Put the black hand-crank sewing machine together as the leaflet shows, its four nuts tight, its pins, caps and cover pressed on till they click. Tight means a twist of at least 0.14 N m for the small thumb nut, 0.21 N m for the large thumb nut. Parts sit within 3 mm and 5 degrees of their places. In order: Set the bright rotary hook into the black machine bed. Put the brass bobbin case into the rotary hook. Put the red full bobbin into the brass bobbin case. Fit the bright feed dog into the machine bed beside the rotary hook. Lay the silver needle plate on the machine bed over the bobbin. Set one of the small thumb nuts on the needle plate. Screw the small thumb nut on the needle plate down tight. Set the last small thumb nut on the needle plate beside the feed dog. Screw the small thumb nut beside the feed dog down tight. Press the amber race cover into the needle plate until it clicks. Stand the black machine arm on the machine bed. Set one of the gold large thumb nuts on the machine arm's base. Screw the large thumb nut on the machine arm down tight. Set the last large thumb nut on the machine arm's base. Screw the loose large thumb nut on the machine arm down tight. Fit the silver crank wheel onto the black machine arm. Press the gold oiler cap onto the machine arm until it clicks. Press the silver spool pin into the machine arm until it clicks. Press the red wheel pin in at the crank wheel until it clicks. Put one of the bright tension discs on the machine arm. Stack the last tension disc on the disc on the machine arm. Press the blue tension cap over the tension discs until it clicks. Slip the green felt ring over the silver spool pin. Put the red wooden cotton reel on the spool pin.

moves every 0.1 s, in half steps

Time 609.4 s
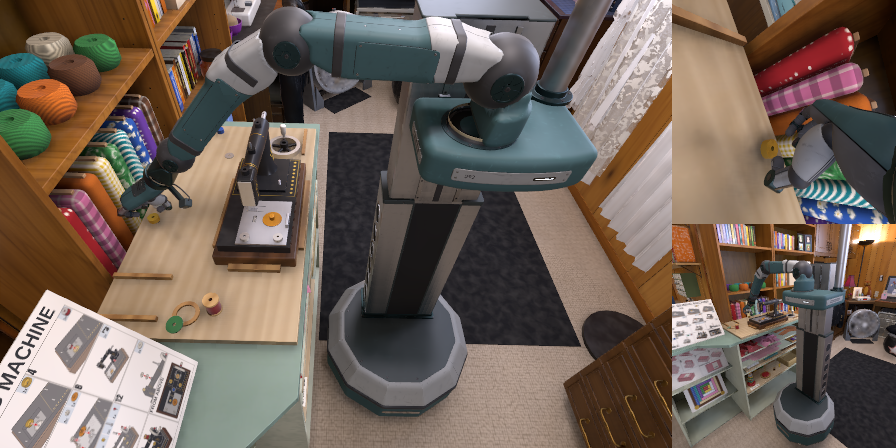C549 R386674413487594532405498468024t516520607i517574608m506543574e484564407

R498514516
R500506516498500502500
hold
hold
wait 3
R503500520
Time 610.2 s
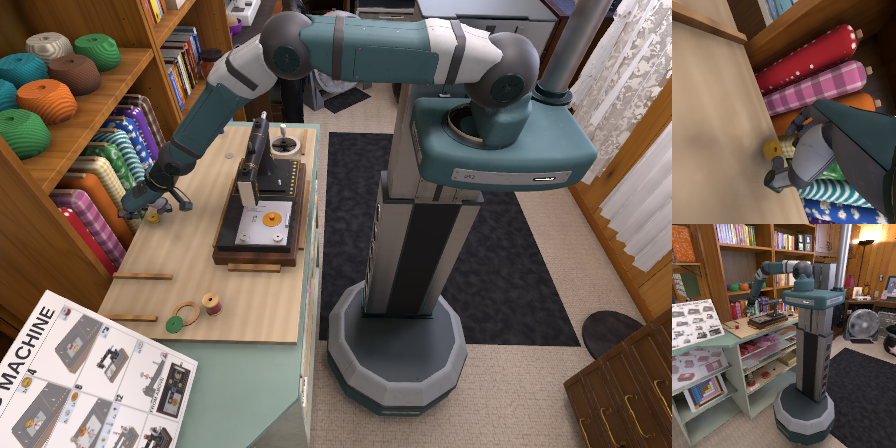C549 R386675413486594531405497468024t516520607i517574608m506543574e483566407

R503500522
R501500522
hold
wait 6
R502504516
R506512516
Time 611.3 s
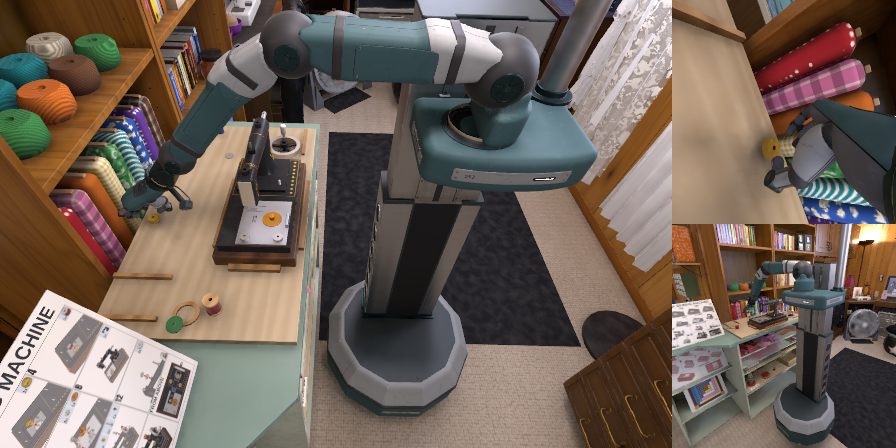C549 R386675413486594532405497468024t516520607i517574608m506543574e484565407

R510520516
R508524516
R504522516
R502514516
hold
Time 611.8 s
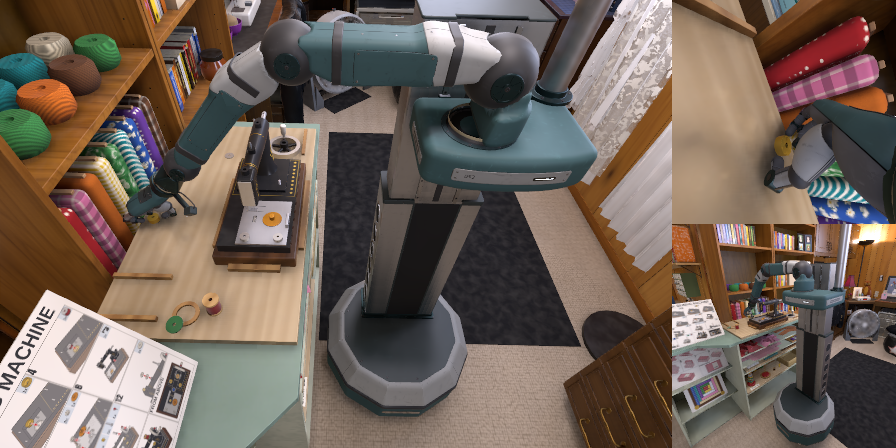C549 R387680413486594531405497468024t516520607i517574608m506543574e483568407

hold
Rt500505500i500495500
hold
Ri501495500
Rt501503500i501495500
Ri501495500
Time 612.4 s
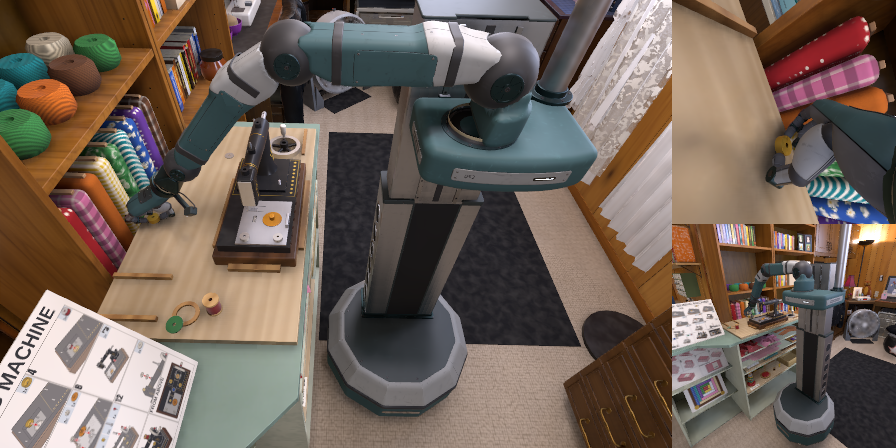C549 R387680413486594531405497468016t517525607i517568608m506543574e483568407

Ri500495500
Rt500501500i499500500
Rt500502498i501497498
Rt500507497i501493496m500500497
Rt501510496i502489495
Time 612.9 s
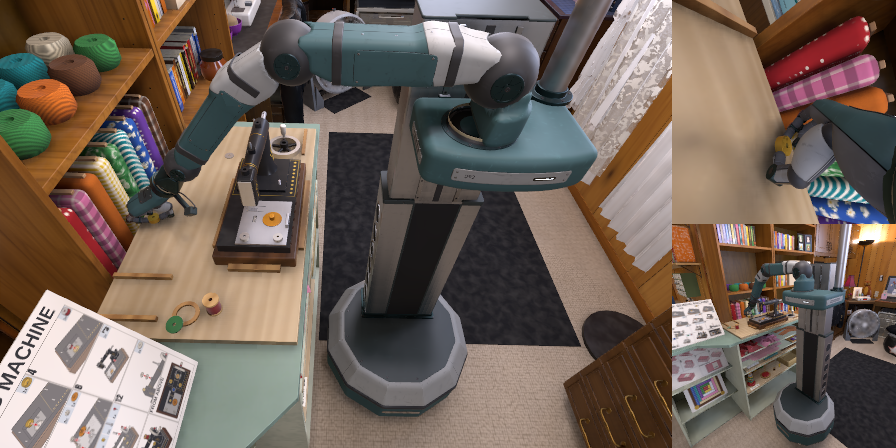C549 R387680413486594531405497468013t517526606i518565607m507543572e483568407

Rm500500497
Rt501511496i502489496m500500497
Rt501509497i502490497m500500497
Rt500505498i501493498m500500497
Rt500504498i501494498m500500497
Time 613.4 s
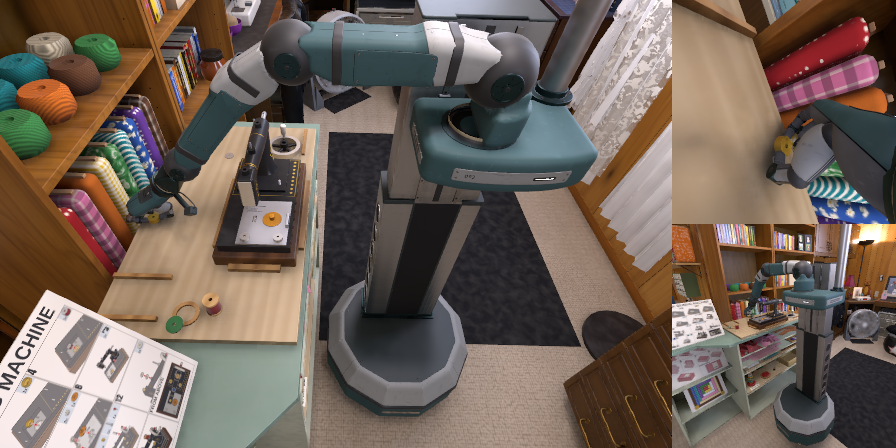C549 R387680413486594531405497468012t517527607i518564608m507543568e483568407

R502502516m500500497
R506492514m500500497
R512478510498498500500m500500497
R524466501498496500500
R538460491498494500500
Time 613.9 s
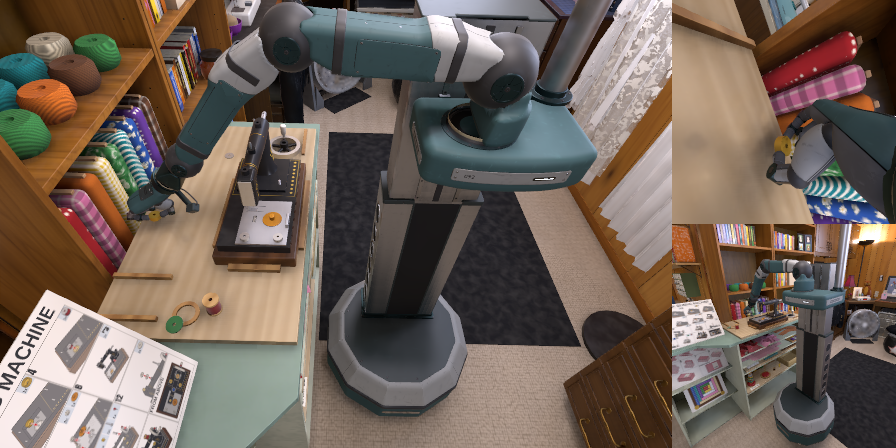C549 R390676412486594531405496468012t517527607i518565608m507544564e484562407

R553454479498494500500t500505497m500501499
R563452470498492500500t500506497i501493497
R571450466498490498500t500507497i501492497
R575448466498490498500t500508496i501491496
R577448464498490498500t501509495i502490495m500501500
